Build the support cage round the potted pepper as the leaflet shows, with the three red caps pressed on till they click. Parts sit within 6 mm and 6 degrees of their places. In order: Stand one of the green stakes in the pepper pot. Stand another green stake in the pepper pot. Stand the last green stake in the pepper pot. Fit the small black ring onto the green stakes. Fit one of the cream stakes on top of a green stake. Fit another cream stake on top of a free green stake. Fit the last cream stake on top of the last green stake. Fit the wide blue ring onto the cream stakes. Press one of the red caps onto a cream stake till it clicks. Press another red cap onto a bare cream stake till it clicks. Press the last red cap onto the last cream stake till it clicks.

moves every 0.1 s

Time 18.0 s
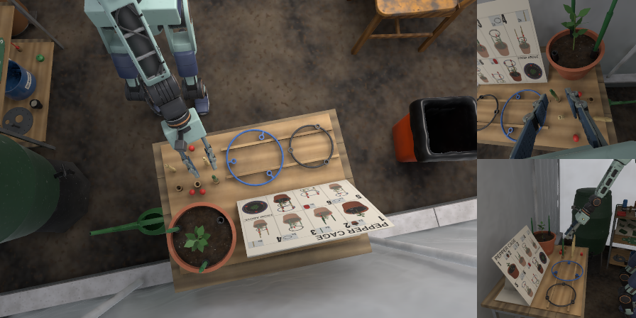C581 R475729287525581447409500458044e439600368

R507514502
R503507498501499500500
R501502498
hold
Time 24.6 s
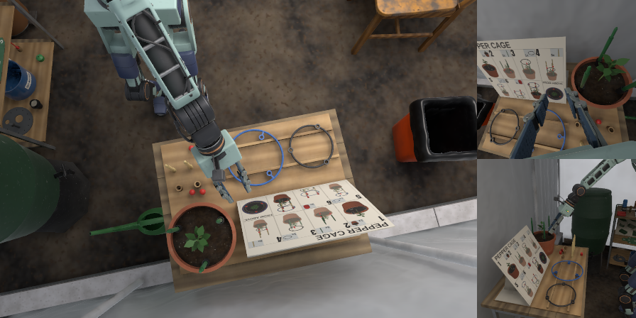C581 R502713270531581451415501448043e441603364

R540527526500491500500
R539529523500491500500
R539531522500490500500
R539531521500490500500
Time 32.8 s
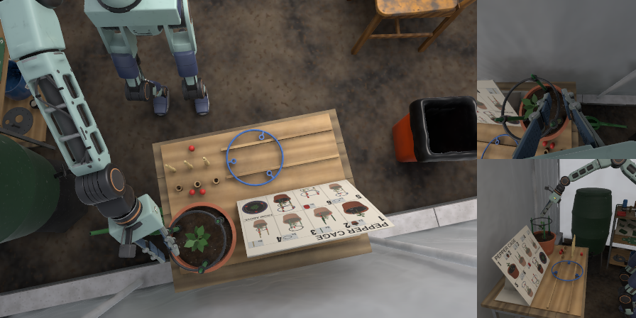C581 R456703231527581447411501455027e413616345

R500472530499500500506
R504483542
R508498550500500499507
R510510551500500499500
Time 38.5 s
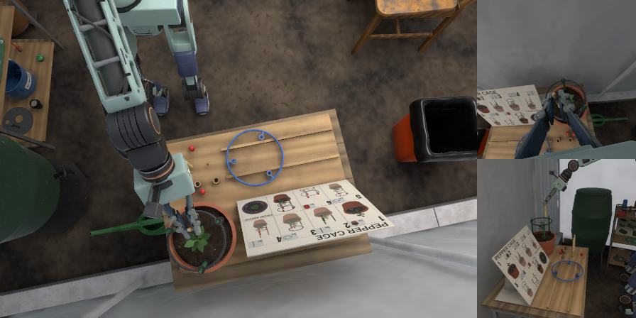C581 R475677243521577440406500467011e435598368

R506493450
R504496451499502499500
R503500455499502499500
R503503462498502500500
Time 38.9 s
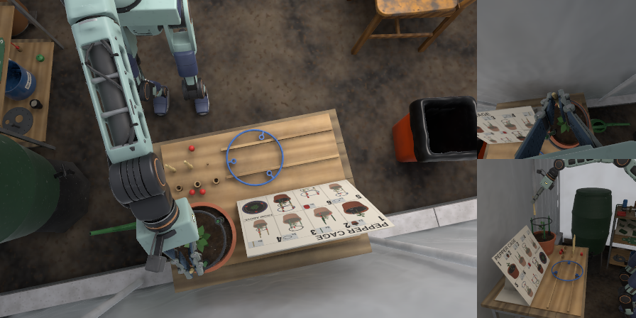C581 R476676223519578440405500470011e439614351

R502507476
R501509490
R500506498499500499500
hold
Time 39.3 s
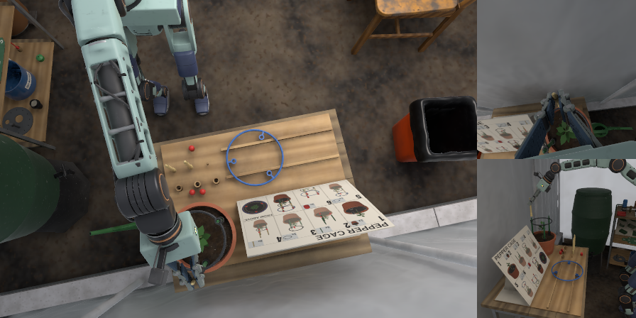C581 R477679219519577439404500470011e440621346

hold
R500499500
hold
R500502499
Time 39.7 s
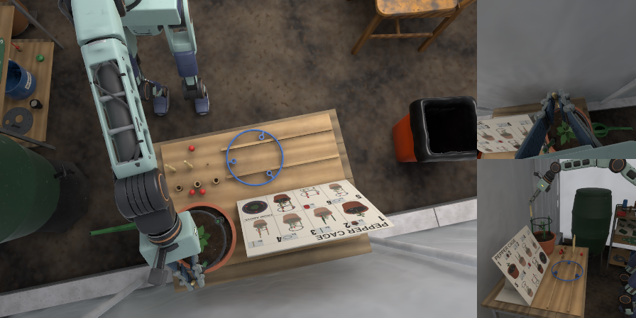C581 R477679219519577439404500470011e440621346

R500505499
R500508499
R500511499
R500514499499500500500
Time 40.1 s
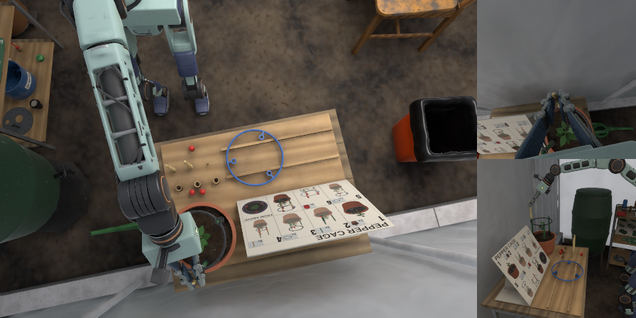C581 R477683218519576438404500470011e440622345

R500515500
R501511501
hold
R500501500
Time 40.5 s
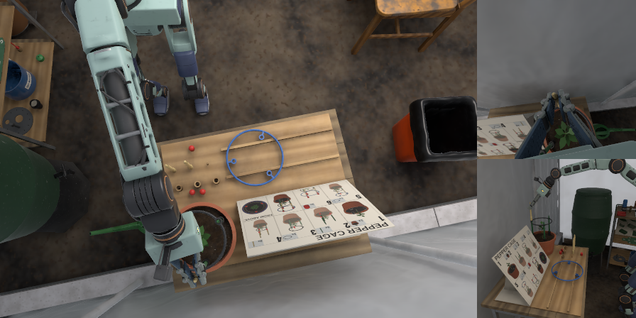C581 R477687218519576438404500470011e440622345

hold
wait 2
R500500500500500500523
R500499501
R499494504
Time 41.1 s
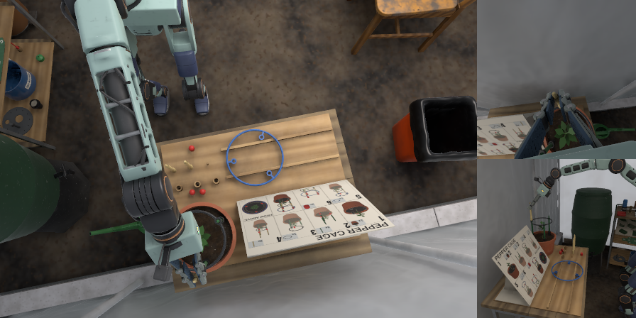C581 R477687218519576438404500470013e440622345

R497488509
R494480519
R491477529501500500500e497468527
R487486538502501501500
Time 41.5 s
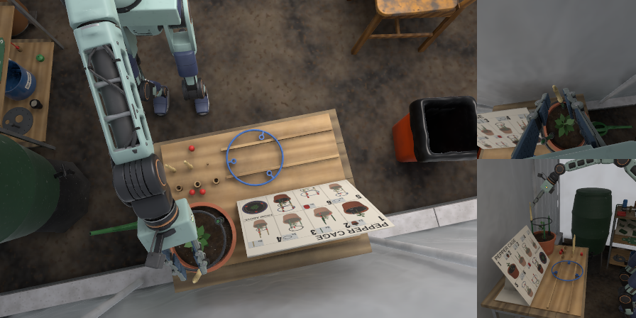C581 R474680226519576438404500470034e439612353

R484502542502501501504
R484516542502501501500
R485523541503501500506
R487529540503501500500
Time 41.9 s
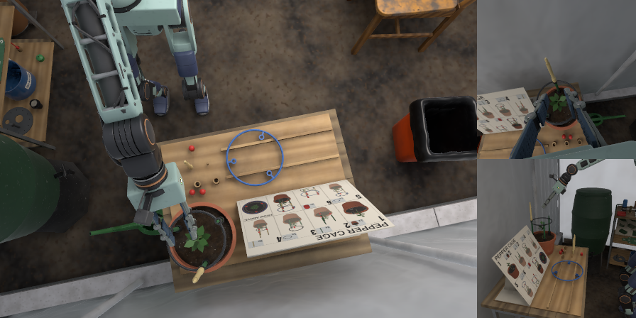C581 R467684245518578439404500472040e435599367

R488531539503501501500
R488532538503501501500
R487532538503501501503
R486533537503501501500
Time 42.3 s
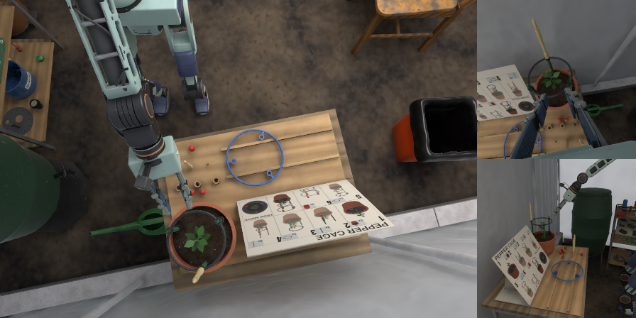C581 R462698262516580442404500474043e433594374

R485533536503501501500
R484533534503501500500
R483534534503501500500
R481535533503501501500
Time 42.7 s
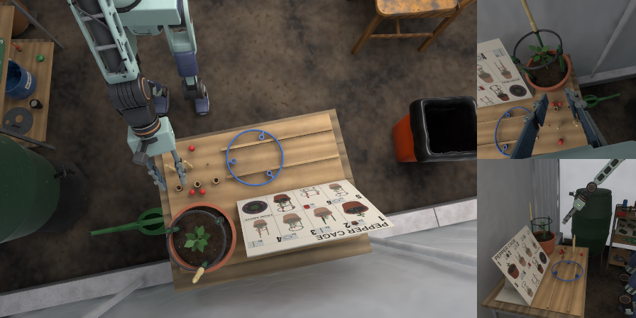C581 R455713278515582444403500475043e430593376

R481534532503501501500
R480535532503501501500
R480535531503501500500
R483533528503501500500
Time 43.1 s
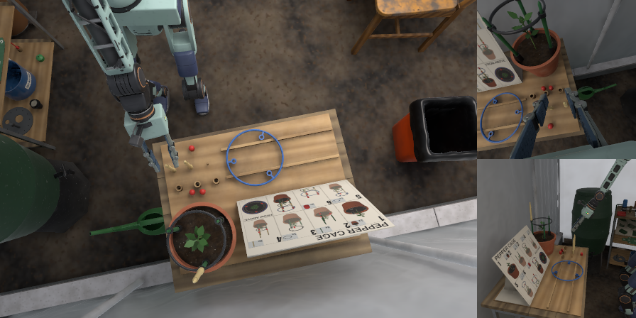C581 R447726290513583446403500476043e425594372

R485529522
R492523511
R497516501501500500500
R500509497
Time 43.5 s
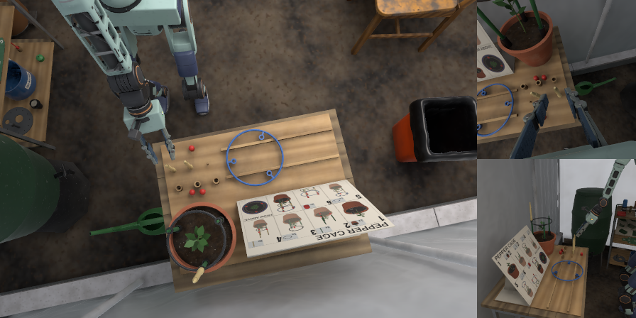C581 R442739298512585448403500477043e423598365

hold
hold
hold
R501504497
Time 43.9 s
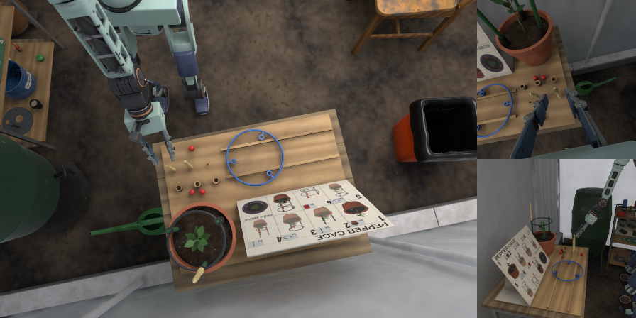C581 R442739297512585448403500477043e423599364

R502510494500500500497
R503517489
R503521486
R503518488500500501500
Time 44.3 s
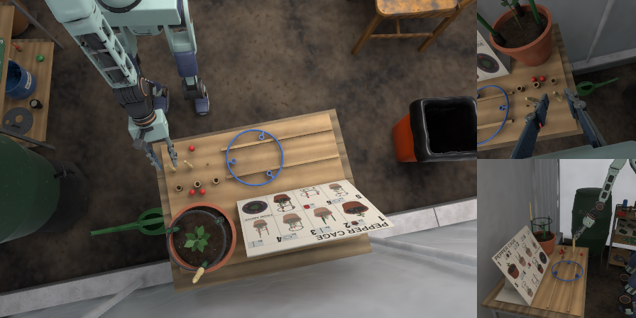C581 R443746293512585449403500477040e425604357

R502513492500500501460
R501507497
R500503499
hold
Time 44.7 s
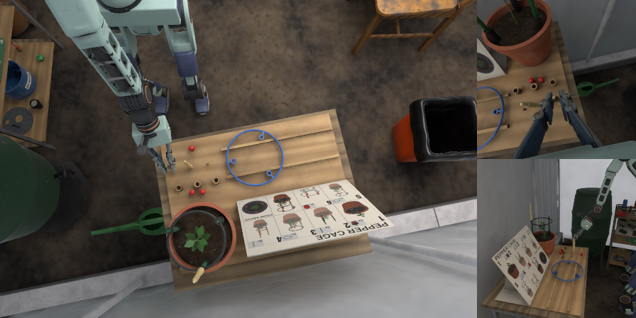C581 R444750291512585449403500477011e426608354

hold
R500493500
R500483500
R500469499
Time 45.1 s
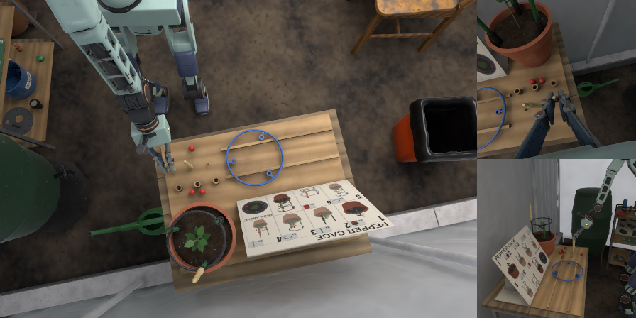C581 R444748291512585449403500477010e426605356

R500458497
R501452490
R503453482
R506455473
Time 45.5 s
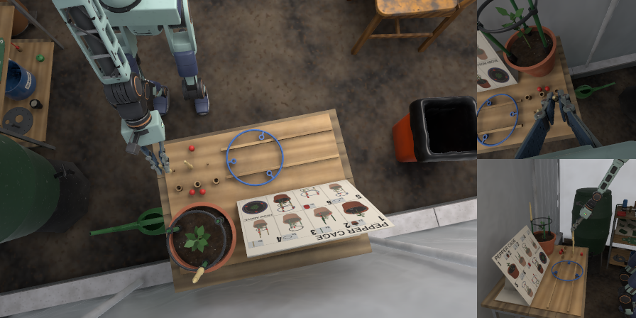C581 R444729288512585449403500477010e425595370

R507458469
R507458468
R508458469
R509457470
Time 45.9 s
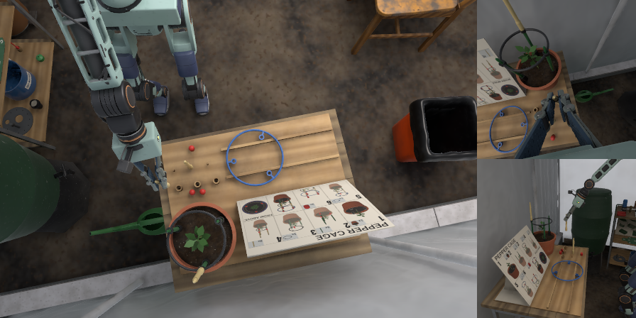C581 R447710274512585449403500477010e426593374

R508456470499501500500
R508457471
R508458471499500500500
R509459469
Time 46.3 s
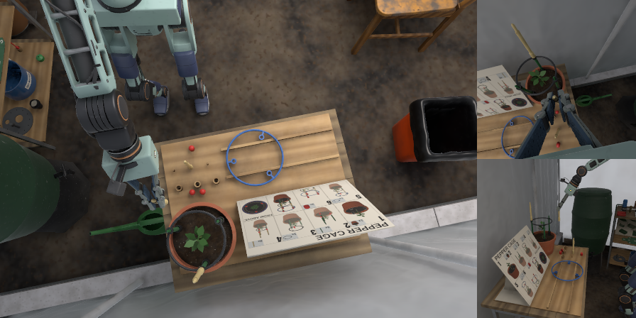C581 R452689260512585449403500478010e428593374

R509462467
R507474467
R506487469
R504500478
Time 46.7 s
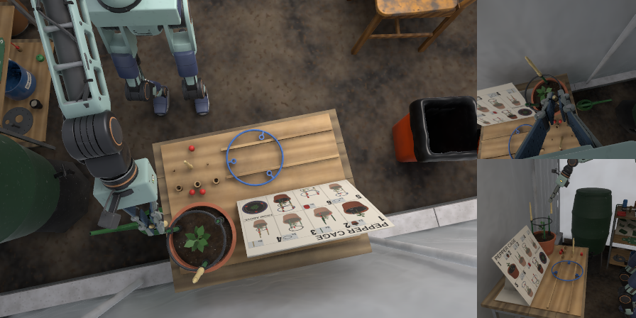C581 R455677246512585449403500477010e430599365

R502508489
hold
R500502499
R500500500
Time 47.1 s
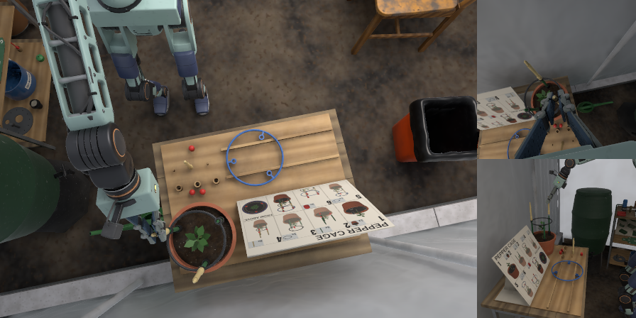C581 R455679243512585448403500478010e431601363

hold
hold
R501503500
R501507500
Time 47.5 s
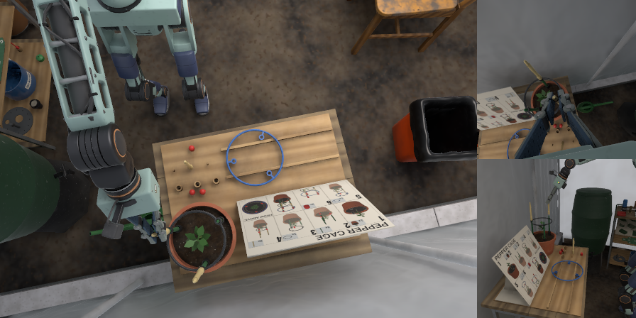C581 R455680243512585448403500478010e431601363

R501511500
R500513500499500500500
R500514500
R500514500
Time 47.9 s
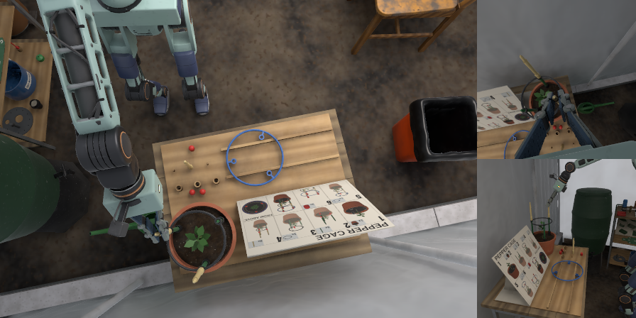C581 R456686243512584447403500478010e431602362

R500509500
hold
hold
hold
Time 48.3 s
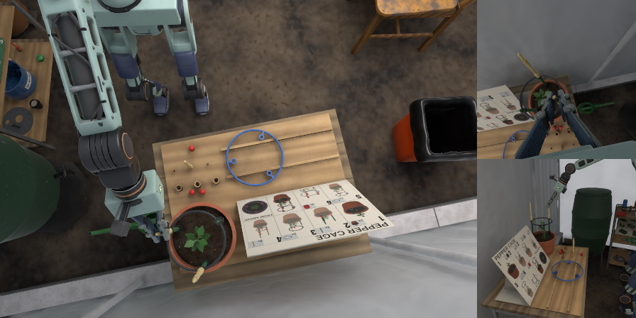C581 R455687243512584447403500478010e431602361

hold
hold
hold
hold
R500500500501500500523
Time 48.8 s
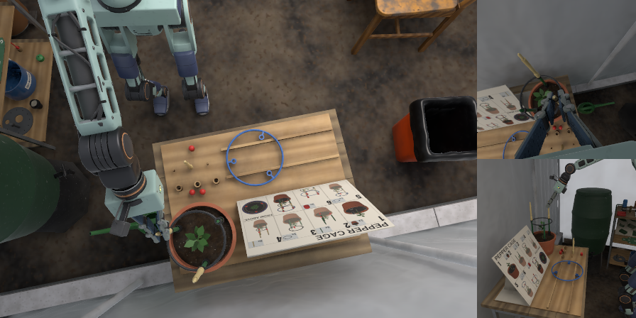C581 R455687243512584447403500478010e431602361

R500498500
R499493503
R498486509
R497478518
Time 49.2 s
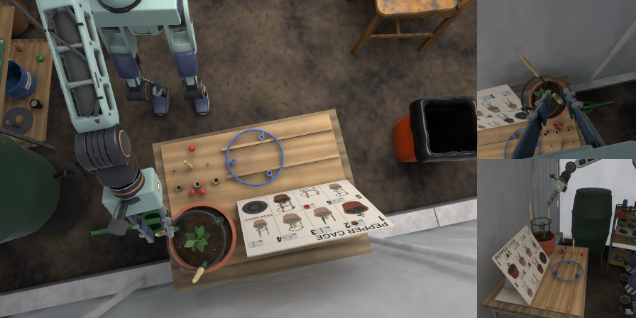C581 R455684244512585448403500478034e430600363

R496476525
R497490532500499500500
R499509537500498500505
R501525538500498501500
